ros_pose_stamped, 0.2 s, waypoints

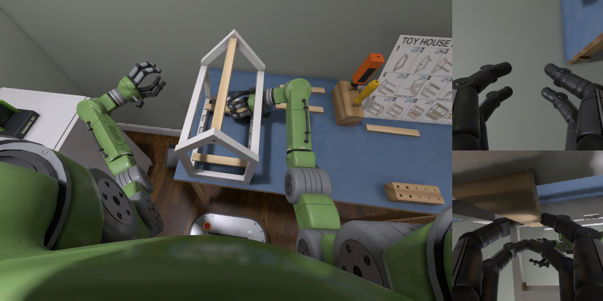R 579 50 65, 11 84 -53, -98 17 7, 23, tips 18 -17 146, 18 22 146, -18 6 142, -18 -4 142. L 615 341 150, 76 -64 0, 0 0 -100, 40, tips 18 28 146, 18 -28 146, -18 -28 147, -18 28 147. Base. Camera 95 9 644, 43 6 -90, 13 -99 0
right_pose: {position: {x: 0.5792, y: 0.0497, z: 0.0650}, orientation: {x: -0.548, y: 0.680, z: 0.336, w: 0.353}}
right_gripper: {position: 0.0232}
right_thumb: {thumb_x: 0.0183, thumb_y: -0.0169, thumb_z: 0.1463}
right_index: {index_x: 0.0184, index_y: 0.0223, index_z: 0.1458}
right_middle: {middle_x: -0.0184, middle_y: 0.0057, middle_z: 0.1422}
right_ring: {ring_x: -0.0184, ring_y: -0.0038, ring_z: 0.1417}
left_pose: {position: {x: 0.6153, y: 0.3405, z: 0.1505}, orientation: {x: -0.299, y: 0.642, z: -0.640, w: 0.297}}
left_gripper: {position: 0.0401}
left_thumb: {thumb_x: 0.0181, thumb_y: 0.0282, thumb_z: 0.1464}
left_index: {index_x: 0.0184, index_y: -0.0279, index_z: 0.1463}
left_middle: {middle_x: -0.0184, middle_y: -0.0284, middle_z: 0.1468}
left_ring: {ring_x: -0.0184, ring_y: 0.0277, ring_z: 0.1467}
base: {forward: 0.0000, left: 0.0000, turn_left: 0.000}

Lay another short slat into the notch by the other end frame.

right_pose: {position: {x: 0.5793, y: 0.0494, z: 0.0650}, orientation: {x: -0.546, y: 0.682, z: 0.334, w: 0.354}}
right_gripper: {position: 0.0084}
right_thumb: {thumb_x: 0.0183, thumb_y: -0.0010, thumb_z: 0.1394}
right_index: {index_x: 0.0184, index_y: -0.0008, index_z: 0.1378}
right_middle: {middle_x: -0.0184, middle_y: -0.0063, middle_z: 0.1341}
right_ring: {ring_x: -0.0184, ring_y: 0.0083, ring_z: 0.1335}
left_pose: {position: {x: 0.6150, y: 0.3404, z: 0.1506}, orientation: {x: -0.299, y: 0.642, z: -0.641, w: 0.297}}
left_gripper: {position: 0.0402}
left_thumb: {thumb_x: 0.0181, thumb_y: 0.0290, thumb_z: 0.1464}
left_index: {index_x: 0.0184, index_y: -0.0280, index_z: 0.1462}
left_middle: {middle_x: -0.0184, middle_y: -0.0289, middle_z: 0.1464}
left_ring: {ring_x: -0.0184, ring_y: 0.0276, ring_z: 0.1468}
base: {forward: 0.0001, left: 0.0000, turn_left: 0.000}
